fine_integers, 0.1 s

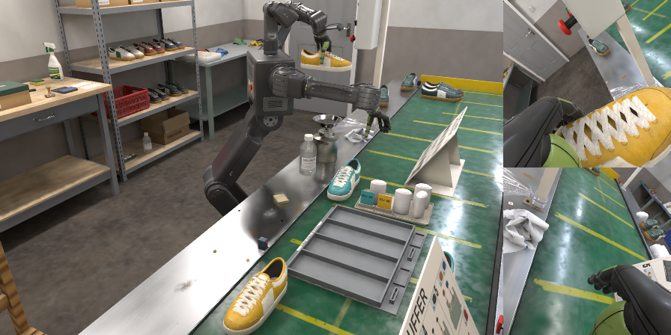R 521 -51 139, 0 2 -100, 88 47 1, 96, tips 16 -13 123, 21 106 124, 4 106 125, -12 107 122, -28 104 102. L 331 190 444, -1 2 -100, -57 -82 -1, 74, tips 15 0 124, 21 -89 125, 4 -88 126, -12 -89 122, -27 -89 109. Base. Camera -319 -1792 837, 13 89 -43, 99 -14 -1
52140,-5062,13879,-16065,-26890,-258,9600,1556,-1283,12283,2094,10625,12397,399,10632,12519,-1236,10690,12194,-2828,10445,10218,33050,19026,44447,-29827,9354,287,7384,1481,-9,12429,2061,-8939,12540,376,-8848,12556,-1244,-8903,12201,-2722,-8874,10934,0,0,0

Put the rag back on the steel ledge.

52155,-5119,13861,-16066,-26890,-257,9600,1540,-1258,12291,2096,10642,12430,445,10632,12505,-1231,10707,12190,-2856,10414,10262,33071,18945,44534,-29816,9349,275,5893,1631,-4707,11725,2020,-6429,12305,446,-7626,12374,-1205,-8315,12193,-2712,-8734,11015,279,-1514,-1078
